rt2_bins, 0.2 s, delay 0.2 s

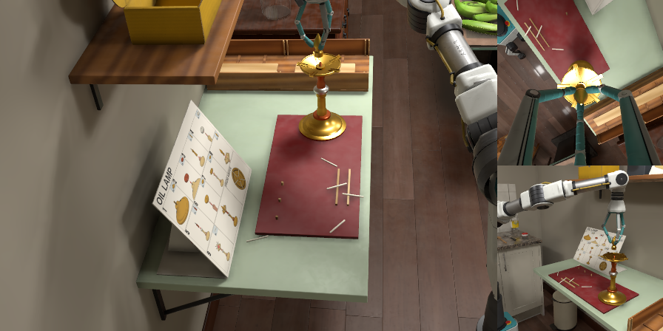R 408 -783 1144, 0 1 -100, 40 -92 -1, 23, tips 0 -16 199, 15 10 199, -17 10 199. Base. Camera 384 891 2134, 12 -75 -65, -99 -8 -10

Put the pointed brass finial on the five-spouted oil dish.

0 128 128 127 128 129 128 243 128 128 128 127 129 128 128 128 128 128 128 128
